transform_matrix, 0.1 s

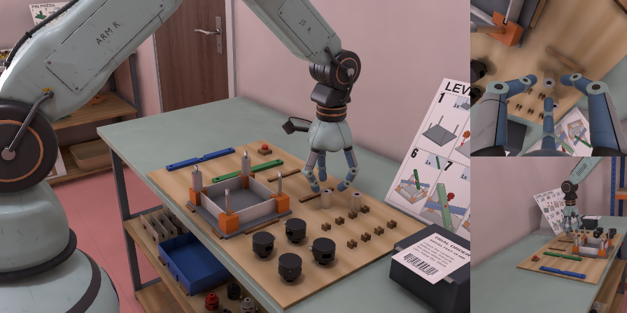R 507 -190 71, 1 0 -100, 96 -26 1, 44, tips 0 -30 146, 26 15 146, -26 15 146. Base. Camera -223 -582 517, 67 60 -42, 66 -75 -3
matrix: 0.263 0.965 0.007 0.507 0.965 -0.263 0.003 -0.190 0.005 0.006 -1.000 0.071; gripper: 0.044; thumb: 0.000 -0.030 0.146; index: 0.026 0.015 0.146; middle: -0.026 0.015 0.146
base: 0.000 0.000 0.000

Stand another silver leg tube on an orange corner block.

matrix: 0.263 0.965 0.008 0.507 0.965 -0.263 0.002 -0.190 0.004 0.007 -1.000 0.066; gripper: 0.039; thumb: 0.000 -0.025 0.146; index: 0.022 0.012 0.147; middle: -0.022 0.013 0.146
